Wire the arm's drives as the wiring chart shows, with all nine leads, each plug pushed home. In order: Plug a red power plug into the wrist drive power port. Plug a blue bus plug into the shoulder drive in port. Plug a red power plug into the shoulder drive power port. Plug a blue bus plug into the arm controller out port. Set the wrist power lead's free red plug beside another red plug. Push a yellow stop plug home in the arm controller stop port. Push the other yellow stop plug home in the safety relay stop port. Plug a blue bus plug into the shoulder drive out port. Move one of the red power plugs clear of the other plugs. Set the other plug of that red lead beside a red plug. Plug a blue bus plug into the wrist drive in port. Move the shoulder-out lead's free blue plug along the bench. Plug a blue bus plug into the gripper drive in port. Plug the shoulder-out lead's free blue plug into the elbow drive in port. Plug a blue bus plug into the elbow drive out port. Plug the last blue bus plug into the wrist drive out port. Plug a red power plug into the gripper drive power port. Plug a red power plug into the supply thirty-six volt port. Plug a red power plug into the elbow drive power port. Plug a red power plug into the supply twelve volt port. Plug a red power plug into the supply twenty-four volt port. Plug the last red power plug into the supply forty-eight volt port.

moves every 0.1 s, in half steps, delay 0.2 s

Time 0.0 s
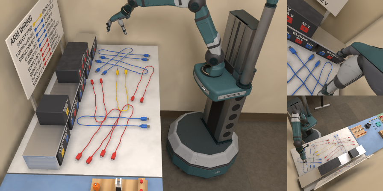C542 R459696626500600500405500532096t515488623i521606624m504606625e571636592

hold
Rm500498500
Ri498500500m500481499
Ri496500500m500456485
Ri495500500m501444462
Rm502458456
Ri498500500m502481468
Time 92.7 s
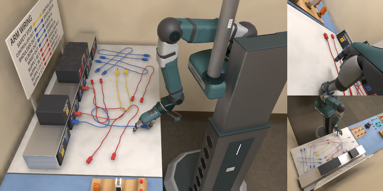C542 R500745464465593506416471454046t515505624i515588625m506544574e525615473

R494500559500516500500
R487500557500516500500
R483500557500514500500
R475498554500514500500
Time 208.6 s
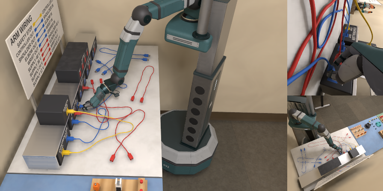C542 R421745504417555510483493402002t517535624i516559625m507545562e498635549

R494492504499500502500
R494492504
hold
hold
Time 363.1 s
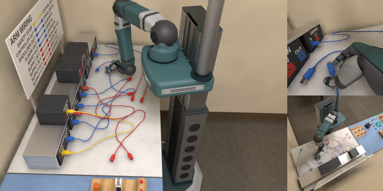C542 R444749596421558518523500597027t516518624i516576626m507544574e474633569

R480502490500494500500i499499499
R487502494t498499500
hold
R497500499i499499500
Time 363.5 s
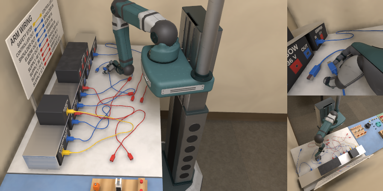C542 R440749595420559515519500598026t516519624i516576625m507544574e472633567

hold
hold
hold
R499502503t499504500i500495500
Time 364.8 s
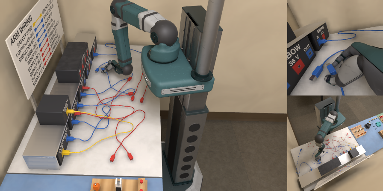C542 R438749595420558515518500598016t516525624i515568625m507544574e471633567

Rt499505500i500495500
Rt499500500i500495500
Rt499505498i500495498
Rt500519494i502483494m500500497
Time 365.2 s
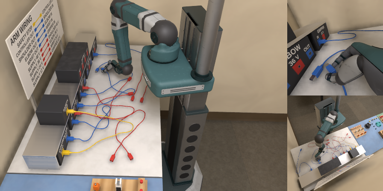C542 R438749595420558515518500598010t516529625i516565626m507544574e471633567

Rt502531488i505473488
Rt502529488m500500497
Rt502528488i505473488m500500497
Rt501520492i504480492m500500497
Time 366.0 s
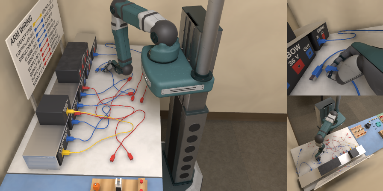C542 R438749595420559515518500598002t516535623i518560625m507544569e471633567

R506482494m500500497
R510466486m500500497
R510460481
R508462482
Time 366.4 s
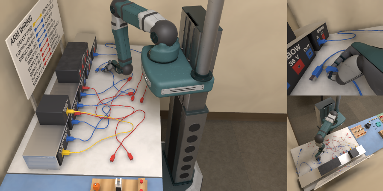C542 R439748595420559515518500598003t515534623i516560625m507544565e471632567

R505476490t502512497i502488496m500501499
hold
hold
hold
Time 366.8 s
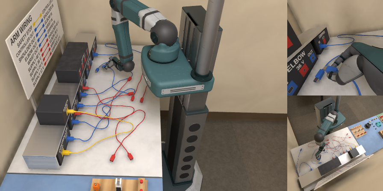C542 R441740592420559515518500598003t515534623i516560625m507544563e471625567

B499500502
B490500512
B475499528
R504498499 B461498544
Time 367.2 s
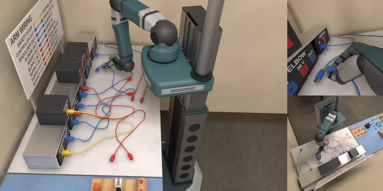C542 R441740592420559515518500598004t515534624i516560625m507545563e471625567

B455498551
R499500498 B458498547
R496502499 B469499535
B486500516
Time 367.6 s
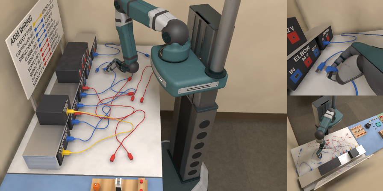C542 R445740584419558505507500600004t515534624i516560625m507545563e478625562

R498500500
Rt503512496
hold
hold
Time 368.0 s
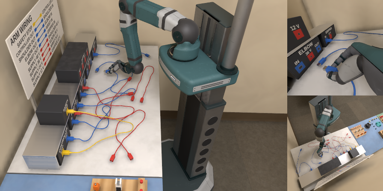C542 R448740579419558500500500600004t515534624i516560625m507545563e482625560

hold
hold
hold
hold
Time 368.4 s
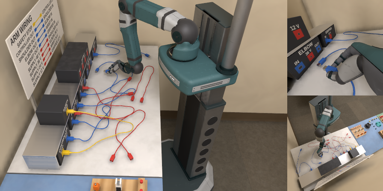C542 R448740579419558500501500600004t516534624i516560625m507545563e482625560

R476500502500496500500
R450500502500492500500
R438500502500490498500
R440500502500490498500t502513496i502486495
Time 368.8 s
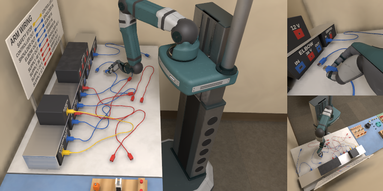C542 R446740580419558500500500600004t517534624i516560625m507545563e481625559

R447498501500492500500t502517494i503483493
R458498501500494500500t503520492i504480491
R476500502t502519493i503481492
Rt502512496i502488496
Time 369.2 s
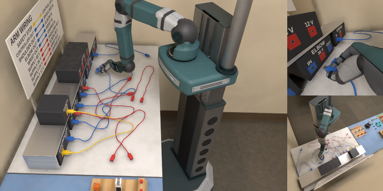C542 R433740580419559494493500600004t517534624i516560625m507545563e478624555

hold
Ri502488496
hold
hold
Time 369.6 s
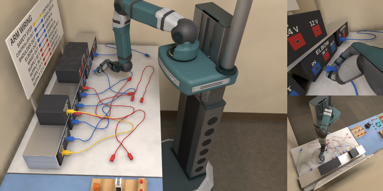C542 R430740580420559493492500600004t517534624i516560625m507545563e477624555

hold
R502498500
hold
hold
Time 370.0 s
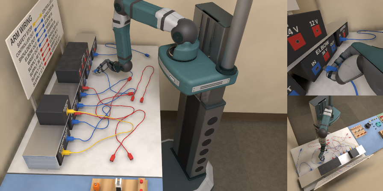C542 R430740580420559493492500600004t517534624i516560625m507545563e477624555

hold
R498502500502498500500
R486510500508494499500
R471518499514490498500
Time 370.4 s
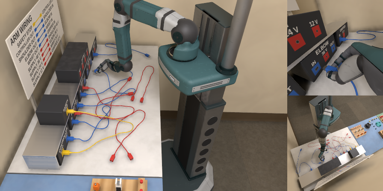C542 R431740580420559493492500600004t517534624i516560625m507545563e477623555

R469516499512490498500
R474506500
R486500500500498500500t500511496
R494498501
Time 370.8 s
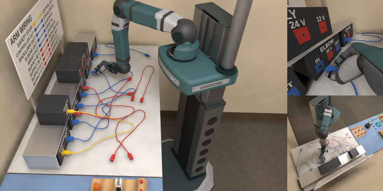C542 R426743580421561493486493599004t517534624i516560625m507545563e476628553

hold
hold
R500500500498502500500
R498500500494502501500
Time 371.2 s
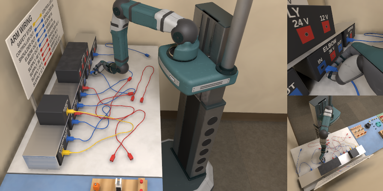C542 R424743580421561493486493599004t516534623i516560625m507545563e476628553

R494500501
R494498499
R494500499
R494500501
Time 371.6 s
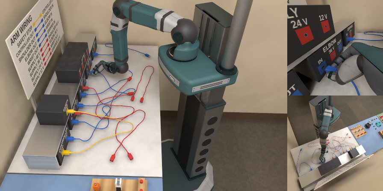C542 R423743580420560492487495599004t516534623i516560625m507545563e476627553

R494500501
R494500501
hold
Rt503515495i503484494
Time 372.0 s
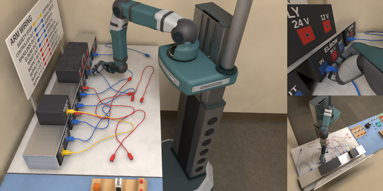C542 R422743580421560492486496599004t516534623i516560625m507545563e475627552

R496500501500500502500t503518494i503481493
Rt504521492i504478491
R498500500500500500500t504525490i505476489
R496500501t504529487i506472486
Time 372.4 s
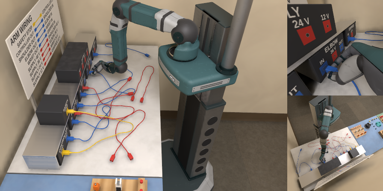C542 R422743580420560492486496599004t516534623i516560625m507545563e475628552

R491500497500498500500
R489498494t504529487i506471486
R485500494
R483500495500498500500
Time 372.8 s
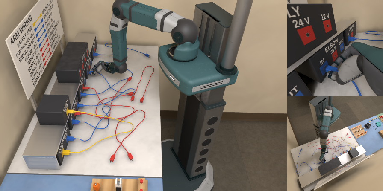C542 R422743580420560491486496599003t516535623i516560625m507545562e475628552

R481500495
R479500495500498502500
R477502496t503529486
R475502496500498500500
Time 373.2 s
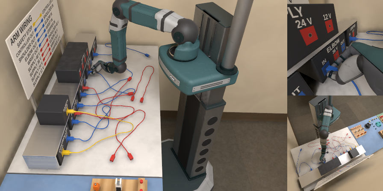C542 R420743580420560491485496599002t516535623i516560625m507545562e475627552

R481500495
hold
R483500497
R487500496
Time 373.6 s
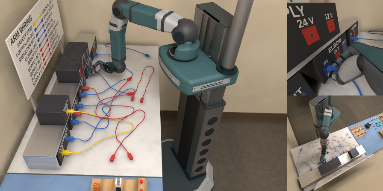C542 R419743580420560490485496599002t515536623i515561625m507545562e474628551

R489500498
R491500497
R491500497
hold
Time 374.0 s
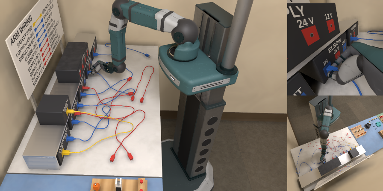C542 R419743580420560490485496599002t515536623i515561625m507545562e475627551

hold
R498500500500500500500
hold
R498500498
hold
R500500500
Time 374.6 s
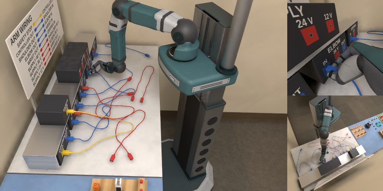C542 R419743580420560491485496599002t516535623i516560625m507545562e475627552

hold
hold
hold
R500500500500500500500
hold
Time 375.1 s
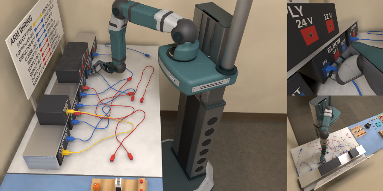C542 R420743580420560491485496599002t516535623i516560625m507545562e475627552

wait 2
Rt501524490i504476490
Rt500510497i501490497
Rt500499500i499501500
Rt500497500i499502500
Rt500496500i499505500
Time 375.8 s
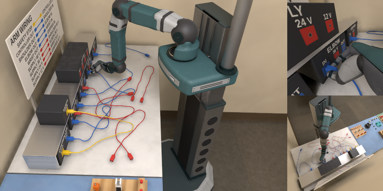C542 R420743580420560491486496599003t517535623i518561625m507545562e475628552

Rt500491500i500508500m500500502
Rt499492501i499508500m500498507
Ri499504500m499499508
R502500500m499499508
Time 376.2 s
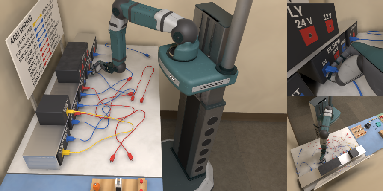C542 R420743580420560491486496599011t516530624i516565625m507545563e475628552

R520494497500502500500i500499500m500500505
R540484495500504500500m500500502
R549464500503502493500m500500502
R545450505508498485500
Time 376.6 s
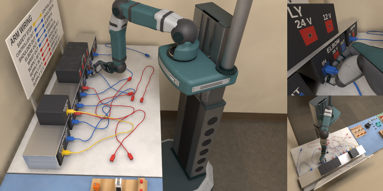C542 R421743580420560491486496599018t516524625i515570625m506543572e475627552

R527458516513490471500
R506478523516482461500
R494492527517476457500
R491494530517474457500
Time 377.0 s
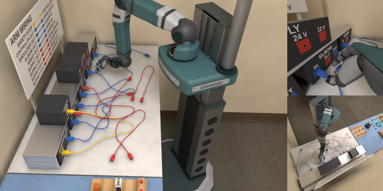C542 R430735581428569494484492598018t515524625i515569625m506543574e479615554

R491494530517470457500
R491494530515468457500
R492496528513468457500
R492496528511466458500
